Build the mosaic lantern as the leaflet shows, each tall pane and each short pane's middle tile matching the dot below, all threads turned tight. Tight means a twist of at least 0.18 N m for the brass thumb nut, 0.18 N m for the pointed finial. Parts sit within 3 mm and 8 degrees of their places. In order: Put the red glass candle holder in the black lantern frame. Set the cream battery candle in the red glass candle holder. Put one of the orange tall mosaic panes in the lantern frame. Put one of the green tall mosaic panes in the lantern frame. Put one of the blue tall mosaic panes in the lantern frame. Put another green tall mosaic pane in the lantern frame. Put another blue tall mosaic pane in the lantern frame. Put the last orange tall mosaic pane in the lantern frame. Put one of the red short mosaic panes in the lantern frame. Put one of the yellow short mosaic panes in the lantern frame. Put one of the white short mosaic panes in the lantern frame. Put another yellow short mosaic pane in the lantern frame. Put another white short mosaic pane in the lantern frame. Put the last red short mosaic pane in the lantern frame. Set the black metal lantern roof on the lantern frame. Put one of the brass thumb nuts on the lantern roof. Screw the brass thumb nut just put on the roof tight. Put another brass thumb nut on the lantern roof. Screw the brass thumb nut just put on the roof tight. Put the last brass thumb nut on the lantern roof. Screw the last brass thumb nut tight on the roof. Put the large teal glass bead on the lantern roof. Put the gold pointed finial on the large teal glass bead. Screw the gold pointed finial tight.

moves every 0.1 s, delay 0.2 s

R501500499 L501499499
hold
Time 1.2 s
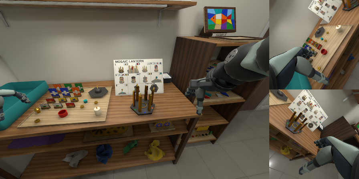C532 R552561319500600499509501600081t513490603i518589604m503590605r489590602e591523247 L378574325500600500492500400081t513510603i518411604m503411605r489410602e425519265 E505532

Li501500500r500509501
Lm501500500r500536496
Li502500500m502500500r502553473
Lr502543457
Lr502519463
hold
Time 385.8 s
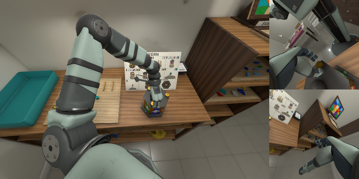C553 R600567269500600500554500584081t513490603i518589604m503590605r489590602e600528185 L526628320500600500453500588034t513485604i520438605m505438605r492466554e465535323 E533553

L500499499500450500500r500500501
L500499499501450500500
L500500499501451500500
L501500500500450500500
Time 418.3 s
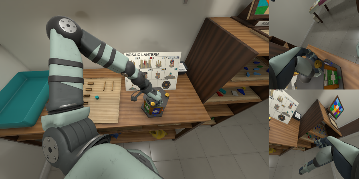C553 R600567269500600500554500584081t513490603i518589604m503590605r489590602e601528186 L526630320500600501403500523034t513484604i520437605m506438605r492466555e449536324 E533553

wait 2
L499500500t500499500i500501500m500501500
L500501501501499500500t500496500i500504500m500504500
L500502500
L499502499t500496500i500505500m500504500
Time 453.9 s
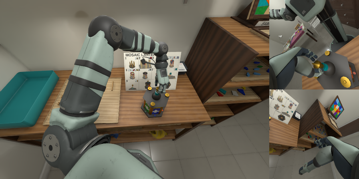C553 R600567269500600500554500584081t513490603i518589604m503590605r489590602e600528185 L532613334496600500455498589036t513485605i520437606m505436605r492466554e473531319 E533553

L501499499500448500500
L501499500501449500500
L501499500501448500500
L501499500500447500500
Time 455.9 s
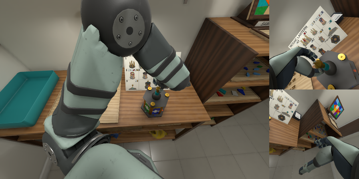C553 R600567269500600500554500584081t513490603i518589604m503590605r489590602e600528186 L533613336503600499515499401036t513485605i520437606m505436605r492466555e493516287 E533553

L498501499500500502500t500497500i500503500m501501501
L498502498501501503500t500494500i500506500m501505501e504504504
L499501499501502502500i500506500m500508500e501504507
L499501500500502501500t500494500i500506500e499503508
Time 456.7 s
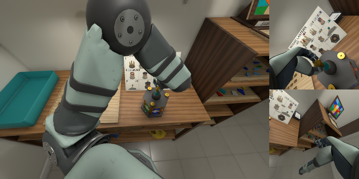C553 R600567269500600500554500584081t513490603i518589604m503590605r489590602e600528186 L533614336499600500512500401023t513480605i520444606m505444606r492466555e493517289 E533553

L498500500500515500500i499508498m500507497r500500497
L498500500500527500500t501483495i499509498m500508497
L498499499500539499500r500500498
L498500499500548499500r500500498
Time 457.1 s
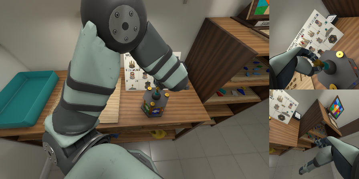C553 R600567269500600500554500584081t513490603i518589604m503590605r489590602e600528186 L533614336499600500494500400021t513478604i520444605m505444605r492466552e488515292 E533553

L498500499500551500500
L498500498500552500500t500484495r500500498
L498500498499553500500
L498500498499553500500r500500498
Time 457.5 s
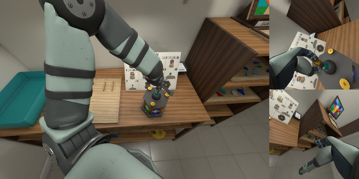C553 R600567269500600500554500584081t513490603i518589604m503590605r489590602e601528186 L533614335499600501430500429021t514477604i520444605m506444605r492466550e467515304 E533553

L498500498500553500500
L498500498500552500500
L498500498500553500500m499509497r500499499
L497500499500552500500
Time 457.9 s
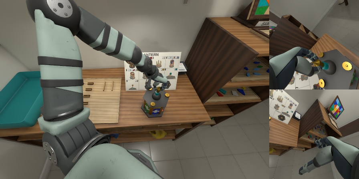C553 R600567269500600500554500584081t513490603i518589604m503590605r489590602e601528185 L533614335500600501400500501021t513477604i520444605m506443605r492466548e458523314 E533553

L497500499500552500500
L498500499500552500500
L497499499499552500500r499499499
L497499499499551500500
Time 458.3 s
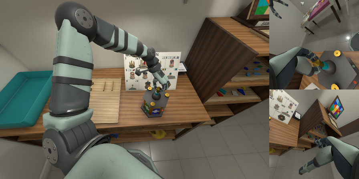C553 R600567269500600500554500584081t513490603i518589604m503590605r489590602e600528185 L533614335501600501431500573021t513477604i520445605m504443605r492465547e468531320 E533553

L497500499500552500500
L497499499501552500500
L497499499500552500500
L497500500500551501500
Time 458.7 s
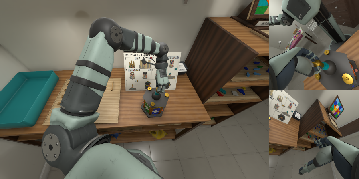C553 R599567269500600500554500584081t513490603i518589604m503590605r489590602e600528185 L532614335501600500505500600021t512478604i520445605m504444605r491464547e485539319 E533553

L498499500501552501500e537508479
L498499500501550500500
L498499500500542500500
L498499500500532500500
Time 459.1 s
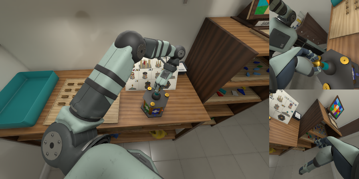C553 R599567269500600500554500584081t513490603i518589604m503590605r489590602e600528185 L533614335501600500575500566021t512478604i520446605m504444605r491464547e501542311 E533553

L497499500500518500500
L497499500500505500500
hold
hold
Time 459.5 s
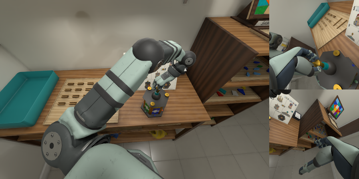C553 R599567269500600500554500584081t513490603i518589604m503590605r489590602e600527186 L533614336500600499595500531021t513478604i520446605m504445605r491464547e506542306 E533553

Lt501487496i499506498m501505498
L497498500t500495499i500502499m500502499
L497497500t500501500i500499500m499500500
L498497500500497500500m500499500
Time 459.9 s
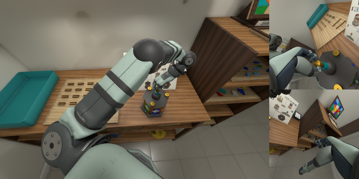C553 R599567269500600500554500584081t513490603i518589604m503590605r489590602e600527186 L533614336500600499595500531022t512479604i520446605m505444605r491464547e507542306 E533553

L498497499500486500500i500499500m500499500
L498498499500473500500t501500500i500498500m500499500
L497499499500461500500t500502500i500496500m500497500
L497500498500452499500t500506500i500493500m500494500r500501502
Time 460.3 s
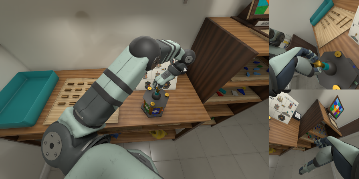C553 R599567269500600500554500584081t513490603i518589604m503590605r489590602e600527186 L533613336500600499586501550025t512481604i520444605m504442605r491464547e502542310 E533553

L497500498500449499500t500505500m501495500r500501504
L498499498500449500500t500502500i500496500r500501504
L499499498500448500500r501501505
L499499498500448500500r501501505
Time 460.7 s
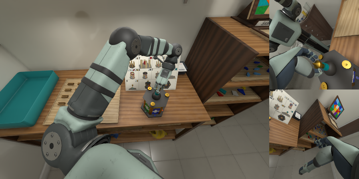C553 R600567269500600500554500584081t513490603i518589604m503590605r489590602e600528185 L532613335500600500527500596036t512485604i520437605m505437605r491465550e488539319 E533553

L499499498500448500500
L499499499500448500500r500500502
L499499499500449499500
L500499499501449499500
